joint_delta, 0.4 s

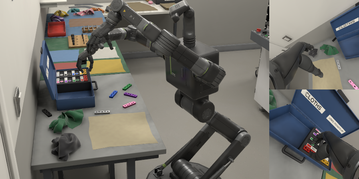R joints 114 86 -98 113 73 -70 40, 459 -438 976, 0 0 -100, 98 -18 0, 29, tips 15 25 124, 23 69 125, 6 69 125, -10 41 66, -22 39 59. L joints 133 1 -83 66 87 -96 65, 499 -74 1227, 0 0 -100, -100 0 0, 96, tips 15 12 123, 21 -106 124, 4 -106 125, -13 -107 122, -28 -104 102. Torso joints 233. Base. Camera 1084 1467 1808, -40 -80 -44, -89 45 -1

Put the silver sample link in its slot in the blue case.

R498491504505515507480504t500498500i500502500m500502500r500500500l500500500
